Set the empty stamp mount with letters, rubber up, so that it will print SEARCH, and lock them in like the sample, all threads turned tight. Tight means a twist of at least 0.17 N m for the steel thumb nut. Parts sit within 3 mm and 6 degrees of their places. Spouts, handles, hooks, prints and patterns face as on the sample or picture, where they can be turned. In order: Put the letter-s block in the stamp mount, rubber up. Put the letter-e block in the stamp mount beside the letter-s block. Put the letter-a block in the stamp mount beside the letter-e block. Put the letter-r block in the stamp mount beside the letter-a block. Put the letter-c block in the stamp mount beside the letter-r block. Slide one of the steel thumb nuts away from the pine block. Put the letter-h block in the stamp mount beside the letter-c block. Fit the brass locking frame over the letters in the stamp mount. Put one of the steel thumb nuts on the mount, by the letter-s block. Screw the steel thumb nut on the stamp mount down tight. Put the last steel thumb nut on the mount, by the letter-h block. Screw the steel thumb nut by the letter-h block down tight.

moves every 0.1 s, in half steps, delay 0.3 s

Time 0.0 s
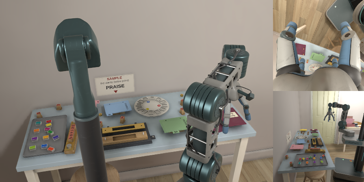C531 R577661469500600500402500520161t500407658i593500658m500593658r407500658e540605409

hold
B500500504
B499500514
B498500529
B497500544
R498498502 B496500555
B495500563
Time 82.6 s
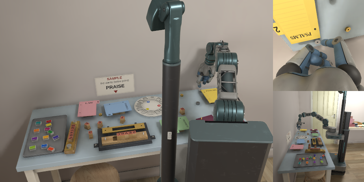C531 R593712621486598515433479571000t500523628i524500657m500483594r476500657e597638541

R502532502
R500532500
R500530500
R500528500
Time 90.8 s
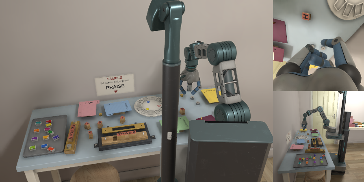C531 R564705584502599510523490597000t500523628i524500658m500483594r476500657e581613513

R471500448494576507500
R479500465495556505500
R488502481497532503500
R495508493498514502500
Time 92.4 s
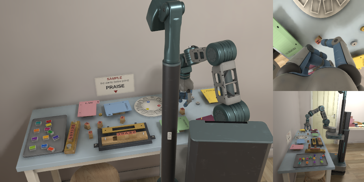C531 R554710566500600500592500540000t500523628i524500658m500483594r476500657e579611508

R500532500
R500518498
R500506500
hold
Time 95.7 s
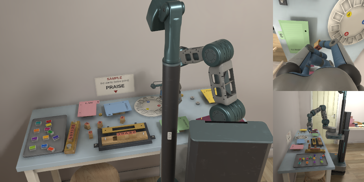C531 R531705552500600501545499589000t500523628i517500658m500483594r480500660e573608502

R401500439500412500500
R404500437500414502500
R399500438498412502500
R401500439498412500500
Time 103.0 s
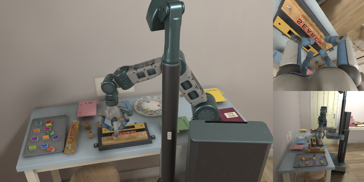C531 R462705511498600506405500469055t500458657i545500658m500531654r455500658e530615498

R530500568495432497500t500499500e513512532
R518500545497454497500e503504521
R509504525500476498500
R502510509
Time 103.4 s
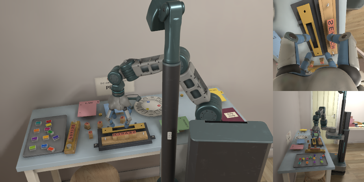C531 R469705526499600500432500426076t500452657i548500658m500547657r452500658e535616504

R502514502500498500500
R502516500
R500512500
R500506498
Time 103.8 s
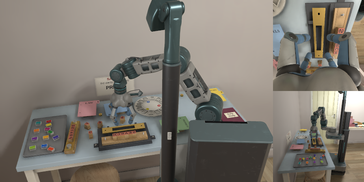C531 R470707529500600500441500419077t500452657i548500658m500548657r452500658e534617506

hold
hold
hold
R500504500
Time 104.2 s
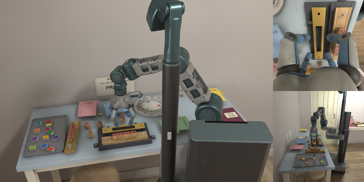C531 R470708529500600500441500419077t500452657i548500658m500548657r452500658e534617506

R500512500
R500526500
R498540500
R498546500
R500546500
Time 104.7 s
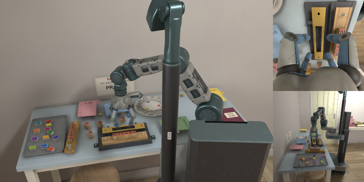C531 R471709529500600500441500419077t500452657i548500658m500548657r452500658e533617506

R500532500
R500518500
hold
hold
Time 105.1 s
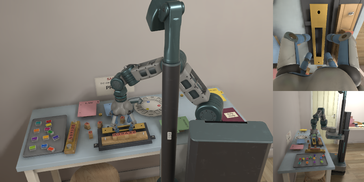C531 R470719529500600500441500419077t500452657i548500658m500548657r452500658e530620507

hold
Rt500511500i489500500m500489500r511500500
Rt500508499i488500498m500488498r512500498
Rt500519494i469500490m500471491r530500490
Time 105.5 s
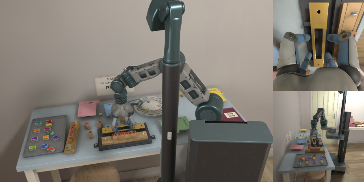C531 R470720529500600500441500419077t500452657i548500657m500548657r452500658e530621508

R500502500t500528488i457500479m500457479r543500479
Rt500530486i455500476m500455476r545500475
Rr544500476
Rt500524489i461500478m500461478r539500478
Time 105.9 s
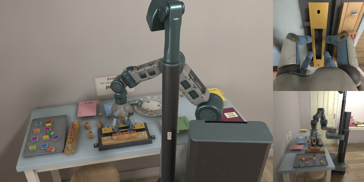C531 R470721529500600500441500419060t500461656i539500656m500539656r461500656e530621508

Rt500523490i462500479m500462479r538500479
Ri462500480m500463480
hold
R502506500t500522491i463500480r537500480
R502498500
R501482496
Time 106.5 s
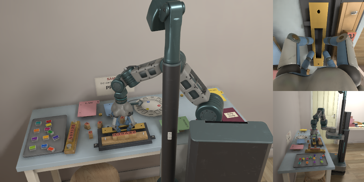C531 R470720529499600500441500419051t500465654i535500655m500535655r465500655e530620508

R500456492i464500481m500464481r536500481
R501442476
R507446452t500521491i465500482m500465482
R510464430r535500482
R511482423500498498500m500466482
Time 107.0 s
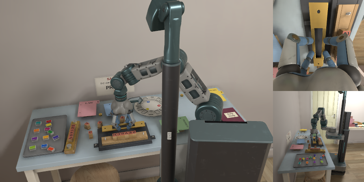C531 R470714528500600500441500419051t500465655i535500655m500535655r465500655e532619507

R509498434
R505508458
R502510480
R499508494
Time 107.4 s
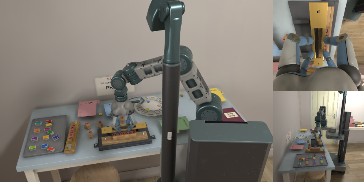C531 R472708514500600501441500419051t500465654i535500655m500535655r465500655e537614500

R498504498
hold
hold
hold
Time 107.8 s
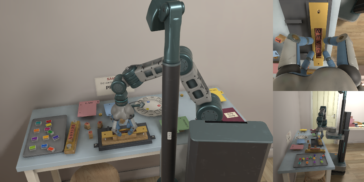C531 R472710510500600500442500419051t500465654i535500655m500535655r465500655e537613498

R502500500498498502500
R502502500
R502506500
R500510500
R500512500
R500512500
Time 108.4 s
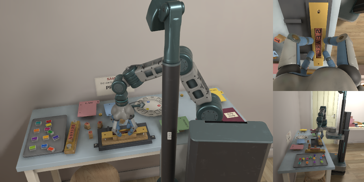C531 R473710510500600499442499418051t500465654i535500655m500535655r465500655e537614499

R500514500
R500514500
R502514500
R502512500
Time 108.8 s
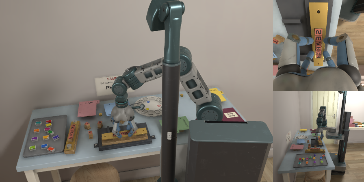C531 R473713510500600499442499418051t500465654i535500655m500535655r465500655e535614499

R500510500
R500506500
R500502500
hold
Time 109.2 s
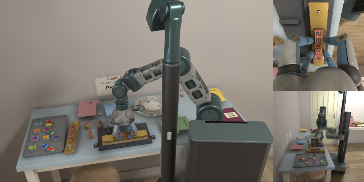C531 R473716510500600499442499418051t500465654i535500655m500535655r465500655e535615499

hold
R500500498t500518493i469500485m500470485r531500485
Rt500506499i485500495m500485495r515500495
R500500500t500493502i505500501m500505501r495500501
Rt500488503i512500502m500512502r488500502
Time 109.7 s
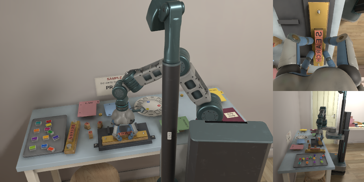C531 R473717510500600499442499418051t500465654i535500655m500535655r465500655e534615499

Rt500486502i514500502m500515502r486500502
Rt500492501i511500502r488500502
Rt500498501i504500501m500504501r496500501
Rt500501500
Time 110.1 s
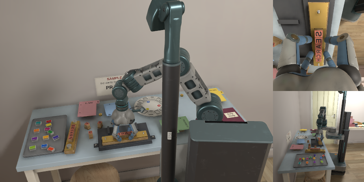C531 R473717510500600499442499418065t500457657i541500656m500541656r459500657e534615499

R500494500t500501500m500499500r501500500
R500486500
R503468503
R510446509
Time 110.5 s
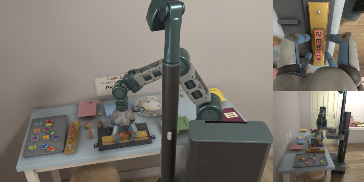C531 R473717510500600499442499418076t500453658i548500658m500548658r452500658e534615499

R529442525
R556458552500502500500
R578480573
R592492584500504500500
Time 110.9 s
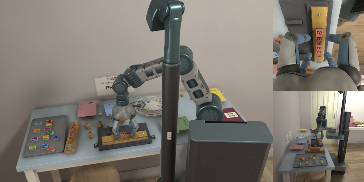C531 R474709511499600499442499418075t500453657i547500658m500547657r452500658e537613499

R597498588
R598500590500504498500
R598500590
R596500590
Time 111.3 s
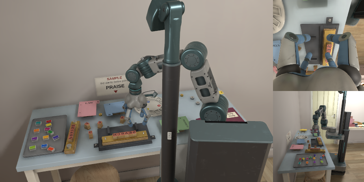C531 R491705526499600499441499420075t500453657i547500658m500547657r452500658e550610501

R596500590502504500500
R598500590e541510520
R598500590500504498500e537514525
R598500590
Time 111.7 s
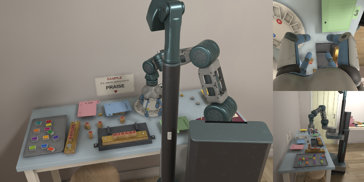C531 R512705545500600499439499420075t500453657i547500658m500547657r452500658e561609504

R596500590502502500500
R596502590502504500500
R598500590
R596500592502504498500
